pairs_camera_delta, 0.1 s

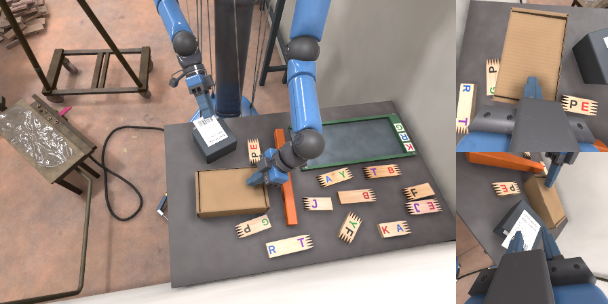R -63 -127 803, 31 93 21, -18 27 -95, 40. L 75 91 747, -55 49 67, -10 -84 53, 0. Base. Camera 1662, 3 -43 -90

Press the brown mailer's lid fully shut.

R: position x=-13 y=-12 z=+8 rotation rx=-4.2 ry=-8.0 rz=-3.0 | L: position x=-1 y=+0 z=+3 rotation rx=+0.2 ry=+0.1 rz=+0.0 | base forward=+0 left=+0 turn_left=+0.0
